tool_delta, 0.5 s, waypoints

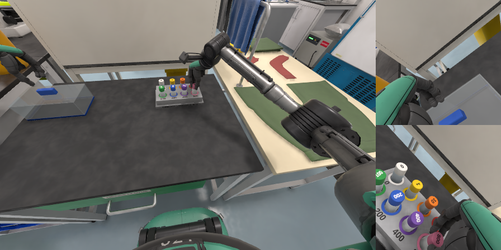R 40 344 513, 1 100 -1, -38 2 92, 17, tips 15 30 124, 24 60 125, 6 62 125, -10 43 56, -22 42 51. L -565 271 428, 1 100 1, 15 1 -99, 39, tips 15 -20 124, 24 -74 125, 7 -74 125, -10 -41 66, -21 -39 59. Base. Head -8 42. Camera 1248, 2 78 62, 100 -2 0

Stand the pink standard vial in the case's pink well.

R500500500499499499504t500498500i500503500m500502500r500500500l501499501 L494498515500500501485t501485498i499508499m500508499r500500498l500500500 B501500500 E500501
